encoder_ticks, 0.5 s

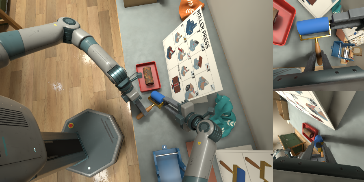R joints 58 38 -68 80 -72 69 -144, 633 -120 110, -13 70 -71, -19 -72 -67, 37. L joints 50 27 -80 108 56 -46 86, 514 -95 53, 13 -70 -71, 13 -69 71, 23. Torso joints 788. Base. Camera 458 -199 890, 9 26 -96, 87 -49 -5
2710,2481,1279,2958,1228,2834,410,37,2613,2359,1134,3274,2682,1526,3029,23,788,0,0,2048

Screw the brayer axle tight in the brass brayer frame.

2710,2481,1279,2960,1229,2834,406,5,2612,2361,1135,3277,2674,1526,3031,0,788,0,0,2048
